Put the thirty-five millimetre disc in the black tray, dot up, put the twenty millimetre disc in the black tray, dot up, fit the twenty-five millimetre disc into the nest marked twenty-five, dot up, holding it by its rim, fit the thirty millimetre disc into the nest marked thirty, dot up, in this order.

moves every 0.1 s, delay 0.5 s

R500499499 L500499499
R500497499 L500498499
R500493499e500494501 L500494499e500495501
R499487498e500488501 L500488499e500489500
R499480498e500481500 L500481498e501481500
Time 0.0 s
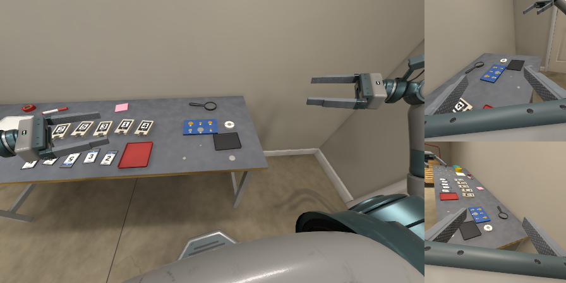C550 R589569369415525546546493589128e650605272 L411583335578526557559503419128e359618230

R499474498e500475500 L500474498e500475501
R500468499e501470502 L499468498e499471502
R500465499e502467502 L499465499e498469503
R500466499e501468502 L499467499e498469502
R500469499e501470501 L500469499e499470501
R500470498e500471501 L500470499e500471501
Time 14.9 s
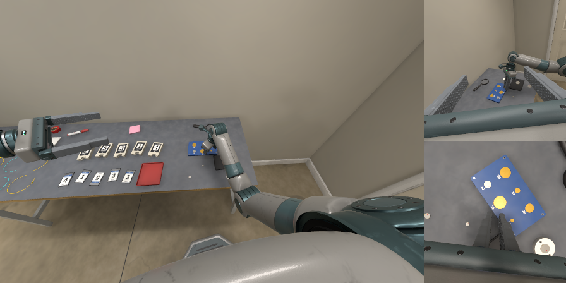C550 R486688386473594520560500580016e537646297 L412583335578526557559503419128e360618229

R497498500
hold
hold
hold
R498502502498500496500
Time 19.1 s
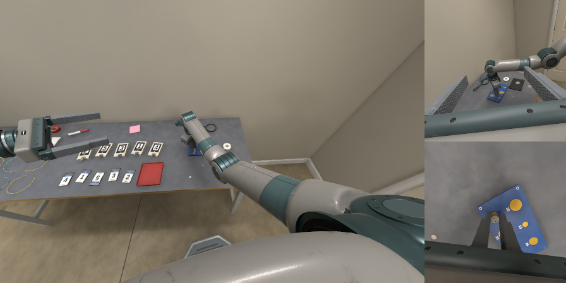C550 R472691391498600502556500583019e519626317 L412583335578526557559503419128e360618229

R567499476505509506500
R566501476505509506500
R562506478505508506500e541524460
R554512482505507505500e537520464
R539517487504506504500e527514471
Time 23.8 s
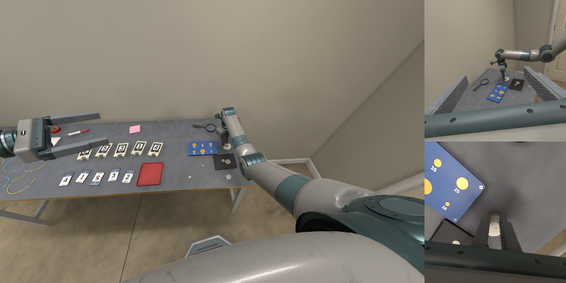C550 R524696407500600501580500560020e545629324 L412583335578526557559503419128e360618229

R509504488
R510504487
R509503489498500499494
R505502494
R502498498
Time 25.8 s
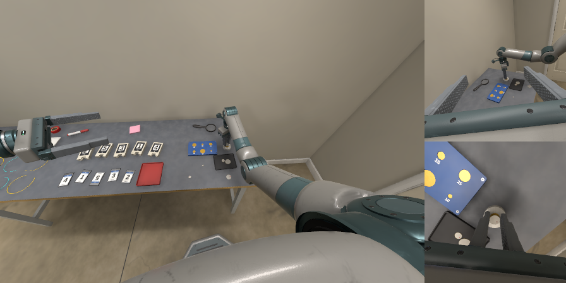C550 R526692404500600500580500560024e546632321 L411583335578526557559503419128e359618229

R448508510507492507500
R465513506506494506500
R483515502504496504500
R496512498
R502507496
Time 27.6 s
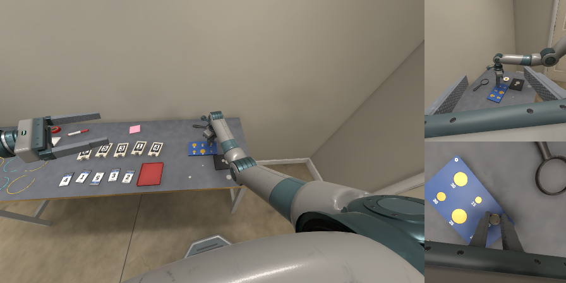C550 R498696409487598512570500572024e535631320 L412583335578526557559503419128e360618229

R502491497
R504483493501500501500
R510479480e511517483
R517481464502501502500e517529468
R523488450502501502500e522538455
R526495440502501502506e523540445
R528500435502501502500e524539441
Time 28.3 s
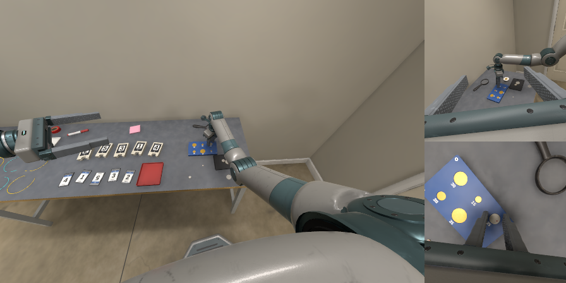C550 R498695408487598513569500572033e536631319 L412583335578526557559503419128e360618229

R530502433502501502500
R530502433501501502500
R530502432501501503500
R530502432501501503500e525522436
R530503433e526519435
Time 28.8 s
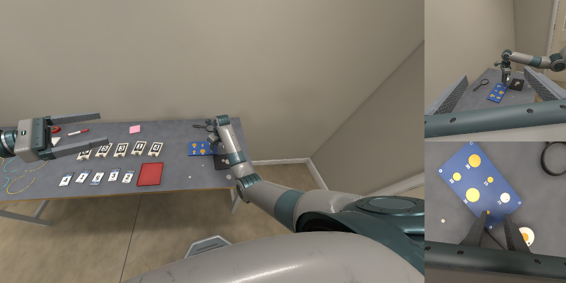C550 R506690391484597516570499571039e544645302 L412583335578526557558503419128e359618229

R528502437502500502500e526514438
R526502442e522510442
R521502453501501502500e518506452
R516501465
R510501479
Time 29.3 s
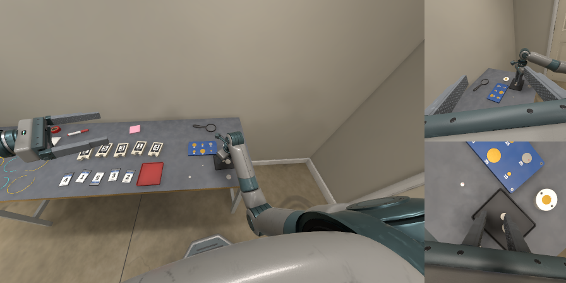C550 R518691365481596519572500570039e554656276 L411583335578526557558503419128e360618229

R506500489500500500500
hold
hold
R501500499
hold
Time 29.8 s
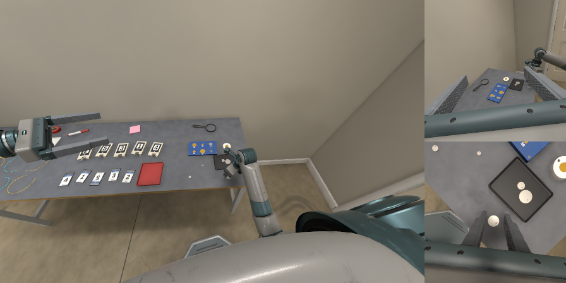C550 R525692348479596521572500569039e560659258 L411583335578526557559503419128e359618230

R500503501
R499508503
R499514505
R499517504
R500518503
R500515501
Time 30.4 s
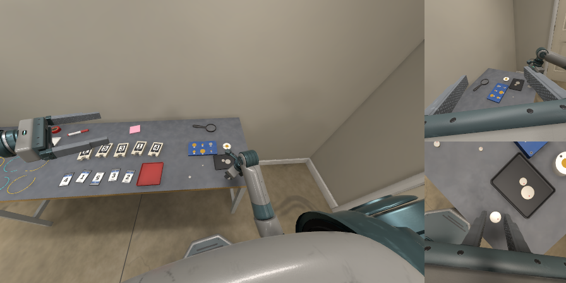C550 R526692347480596521572500569039e561659257 L411583335578526557559503419128e359618230

R501511500
R501507500
hold
hold
R501503500500501500486
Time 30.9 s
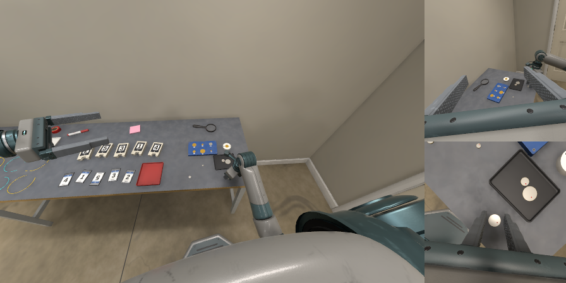C550 R525698348480596521572500569039e560659256 L411583335578526557559503419128e359618229

hold
hold
R501503500500500500500
R501503500500500500494
R501501500
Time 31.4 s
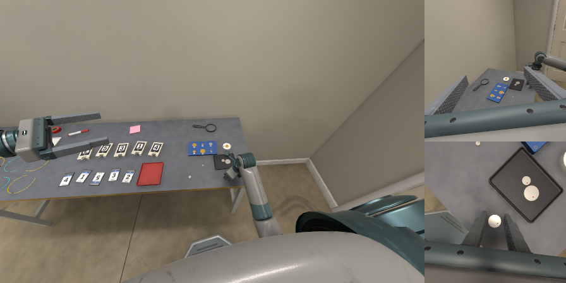C550 R525699349480596521572500569029e560659256 L411584336578526557559503419128e360618230

R501498499
R501493499
R501487499e502500505
R501487499
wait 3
R501499500
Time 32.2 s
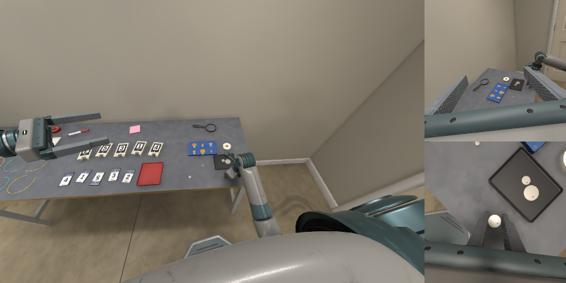C550 R525698348480596521572500569029e560659256 L411583335578526557559503419128e359618230

hold
R500495501
R498488503501499501500
R489483512501498502500
R477483524502497503500
R464487538503496503500e479495539
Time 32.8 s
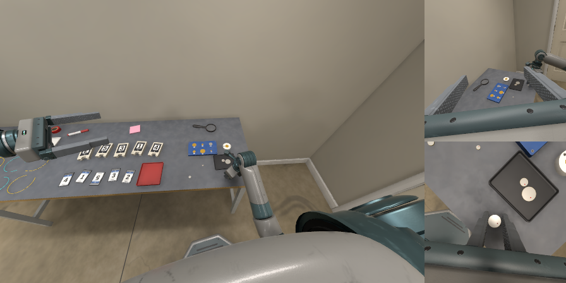C550 R525696348480596521572500569029e560659257 L411583335578526557559503419128e359618230

R455492547503496504500e475493545
R451496552504495504500e473490547
R449497553504495505500e471488547
R448498554505495505500e471486546
R448498554505495505500e471483546
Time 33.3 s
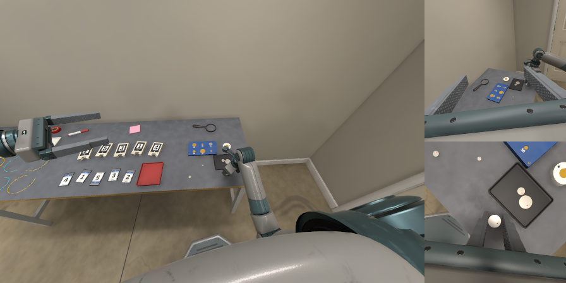C550 R519691355477595522571501571029e556659264 L411583335578526557559503419128e359618230

R448498554505495505500e471480546
R448498554504495504500e471477547
R448498554504496504500e472475548
R448497554505496505500e472472548
R450499552505496505500
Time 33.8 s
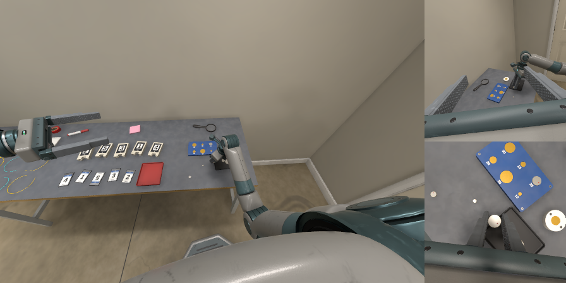C550 R501690373471593524566501575029e548655278 L412583335578526557559503419128e360618229

R453501549504496505500
R462506539504496504500
R474511527503497503500
R487514514
R496512505
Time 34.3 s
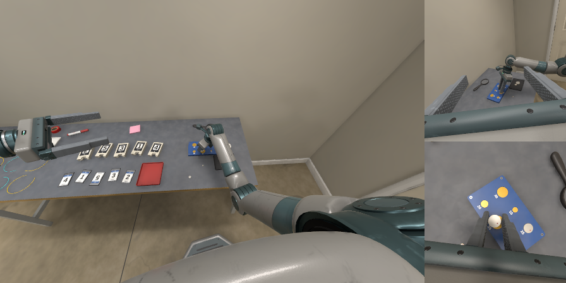C550 R480690395465590527561501579029e537646297 L412583335578526557559503419128e360618229

R502508499
R505504497
R505502496
hold
hold
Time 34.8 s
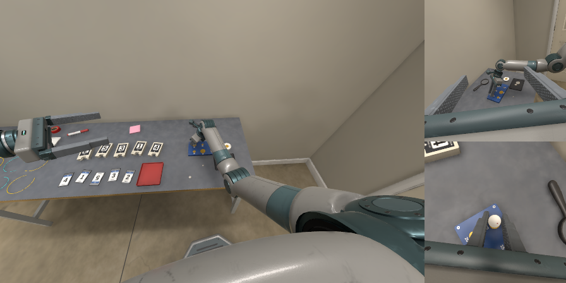C550 R467694407459587528558500582029e529636310 L412583335578526557559503419128e360618229

hold
R502499498
R503499498500500500510
R503499498500500500509
hold
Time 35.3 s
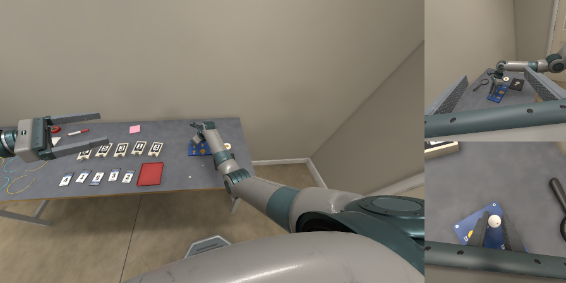C550 R468695407459587529558500582029e529637309 L412583335578526557559503419128e360618229

hold
hold
hold
hold
hold
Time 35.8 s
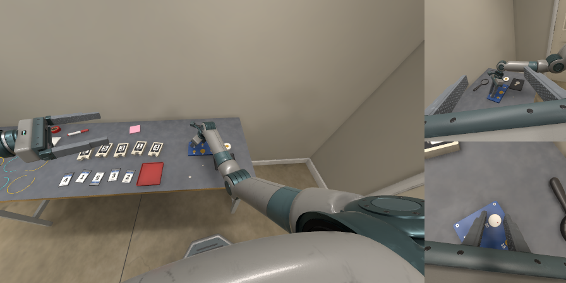C550 R469695407459587529558500582039e530637309 L412583335578526557559503419128e360618229

R501490499
R502480498499500499540
R504465493498500497540
R507455487497500496537e499497504
R512451478496500495500
R517452471496500495500
R520455465496500495500
R522458464496500495500
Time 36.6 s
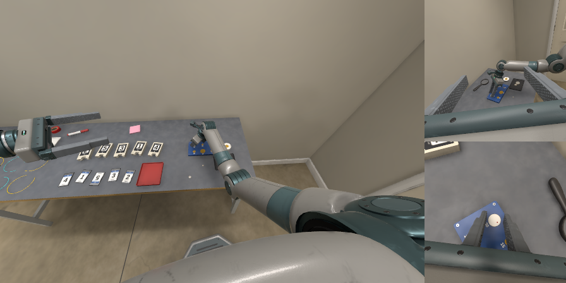C550 R469692406460587528558500582059e529637309 L412583335578526557559503419128e360618229

R519465468496500495500
R515473474
R509483484
R506492491
R503497496499499499500
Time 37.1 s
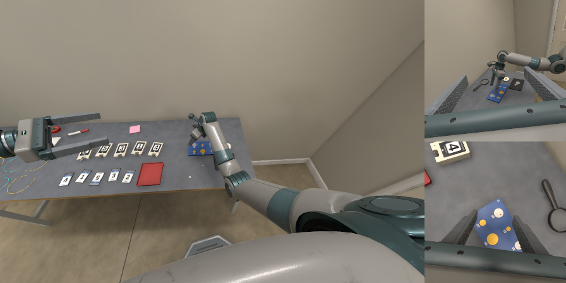C550 R474674397465590525558500582080e530639306 L412583335578526557559503419128e360618229

hold
hold
hold
hold
hold
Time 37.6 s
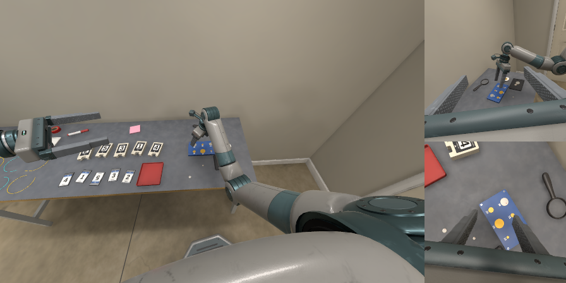C550 R478666390469592522558500582080e530640304 L412583335578526557559503419128e360618229

hold
hold
hold
hold
hold
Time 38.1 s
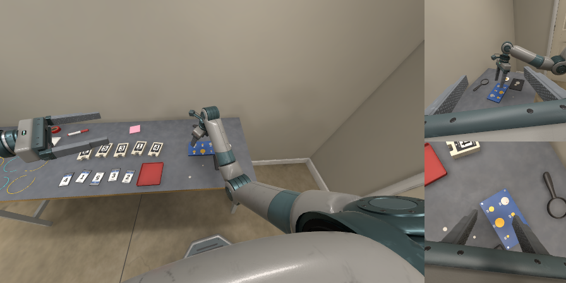C550 R478666389469593521557500582080e530640305 L412583335578526557559503419128e360618229

hold
hold
hold
hold
hold
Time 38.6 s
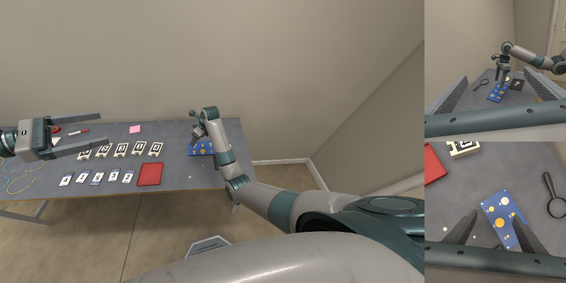C550 R478666389469593521557500582080e530640305 L412583335578526557559503419128e360618229

done
